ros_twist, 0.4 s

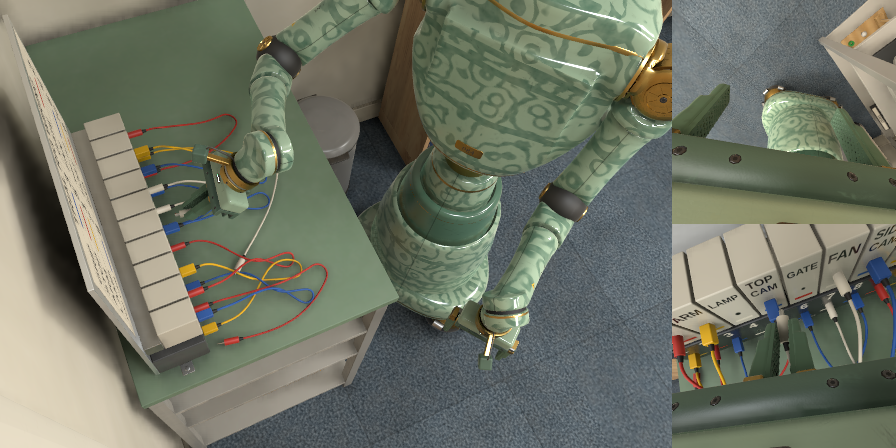R 565 -388 999, 51 -50 -70, -70 -71 1, 11. L 431 198 789, 0 0 -100, 0 -100 0, 110. Base. Camera 934 40 2041, -42 -16 -89, -50 87 8

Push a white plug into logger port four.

right_twist: {linear: {x: 0.058, y: 0.064, z: -0.070}, angular: {x: 0.00, y: 0.01, z: 0.24}}
right_gripper: {position: 0.000}
left_twist: {linear: {x: 0.000, y: 0.000, z: 0.000}, angular: {x: 0.00, y: 0.00, z: 0.00}}
left_gripper: {position: 0.110}
cmd_vel: {linear: {x: 0.000, y: 0.000}, angular: {z: 0.000}}
